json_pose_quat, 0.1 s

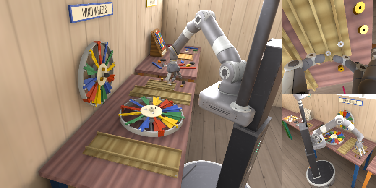R 624 -234 839, 0 0 -100, 15 -99 0, 22, tips 0 -24 158, 30 124 157, 0 21 160, -30 122 159. Base. Camera -291 1059 1520, 63 -63 -46, -70 -71 2
{"arm": {"position": [0.624, -0.234, 0.839], "rotation": [0.000, -0.997, -0.073, 0.000], "gripper": 0.022, "thumb": [0.000, -0.024, 0.158], "index": [0.030, 0.124, 0.157], "middle": [0.000, 0.021, 0.160], "ring": [-0.030, 0.122, 0.159]}, "base": [0.000, 0.000, 0.000]}

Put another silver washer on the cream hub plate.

{"arm": {"position": [0.624, -0.233, 0.834], "middle": [0.000, 0.022, 0.160], "ring": [-0.030, 0.125, 0.156]}}
